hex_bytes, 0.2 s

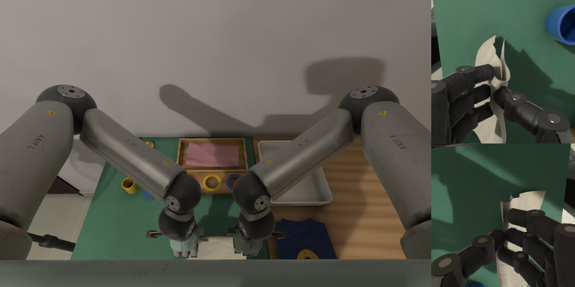R 85 673 108, -1 100 0, 0 0 -100, 0, tips 0 -6 144, 23 12 145, 0 10 147, -23 -1 145. L -85 674 110, 0 100 0, -1 0 100, 0, tips 0 -2 142, 23 -18 146, 0 -19 146, -23 -15 145. Base. Camera 799, 0 82 58, 100 0 0

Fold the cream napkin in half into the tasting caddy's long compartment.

7FE76E67C800800800FFF8008008008008008008008008008008008007FF897676800800800FFF800800800800800800800800800800800800800800800
